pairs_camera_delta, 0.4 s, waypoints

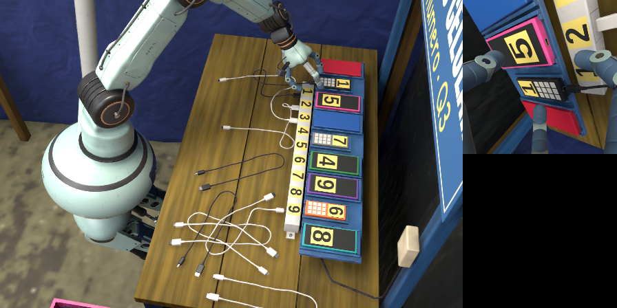R 257 -231 1582, 55 67 50, -30 -40 87, 82, tips 0 -49 147, 42 24 147, -42 24 147. Base. Camera 1232, -1 -62 -78

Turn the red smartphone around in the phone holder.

position x=+6 y=+15 z=-15 rotation rx=+11.8 ry=+13.8 rz=+16.6 grip=+1 thumb thumb_x=+0 thumb_y=+1 thumb_z=+0 index index_x=+0 index_y=+0 index_z=+0 middle middle_x=+0 middle_y=-1 middle_z=+0
